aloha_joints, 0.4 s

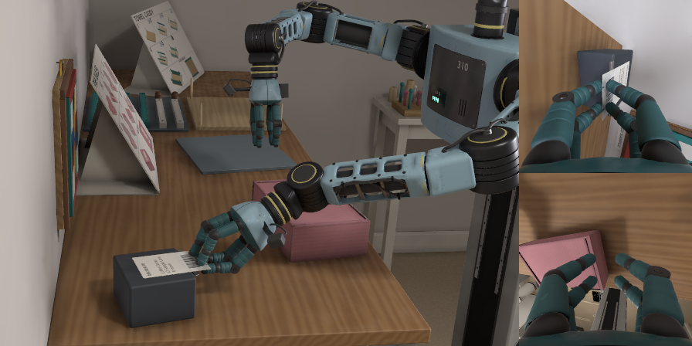R joints 100 47 -97 100 -75 79 -28, 486 -143 153, 0 24 -97, -19 -95 -24, 25, tips 18 -20 131, 19 21 131, -19 21 131, -19 -21 131. L joints 77 40 -96 76 -159 40 79, 733 247 79, 86 5 -50, 50 3 87, 1, tips 18 8 131, 19 -9 131, -19 -9 131, -19 8 132. Torso joints 665. Base. Camera 1061 1380 661, -33 -88 -34, -94 33 6
[1.339, 0.698, -1.668, 1.324, -2.777, 0.693, 1.384, 0.01, 0.018, 0.008, 0.131, 0.019, -0.009, 0.131, -0.019, -0.009, 0.131, -0.019, 0.008, 0.132, 1.748, 0.828, -1.686, 1.747, -1.304, 1.373, -0.484, 0.23, 0.018, -0.020, 0.131, 0.019, 0.021, 0.131, -0.019, 0.021, 0.131, -0.019, -0.021, 0.131, 0.665, 0.000, 0.000, 0.000]

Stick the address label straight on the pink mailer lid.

[1.339, 0.696, -1.668, 1.322, -2.776, 0.692, 1.383, 0.00, 0.018, -0.002, 0.127, 0.019, 0.007, 0.124, -0.019, 0.006, 0.124, -0.019, -0.009, 0.123, 1.748, 0.827, -1.686, 1.746, -1.304, 1.373, -0.484, 0.23, 0.018, -0.021, 0.131, 0.019, 0.021, 0.131, -0.019, 0.021, 0.131, -0.019, -0.021, 0.131, 0.665, 0.000, 0.000, 0.000]
